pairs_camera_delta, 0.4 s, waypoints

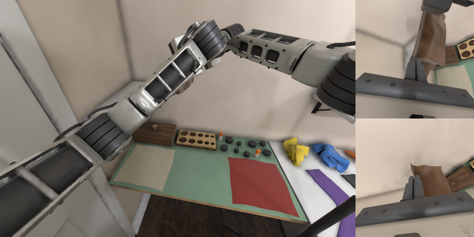R 78 -255 586, -35 -11 93, 42 87 26, 2. L -11 -180 475, -35 -11 93, 43 87 26, 2. Base. Head 0 34. Camera 615, 0 -83 -56

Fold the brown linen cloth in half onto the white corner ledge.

R: position x=+1 y=+0 z=-1 rotation rx=-0.2 ry=+0.2 rz=-0.2 grip=-2 | L: position x=+1 y=+0 z=-1 rotation rx=-0.2 ry=+0.0 rz=-0.3 grip=-2 | base forward=+0 left=+0 turn_left=+0.0 | head pan=+0.2 tilt=+0.0
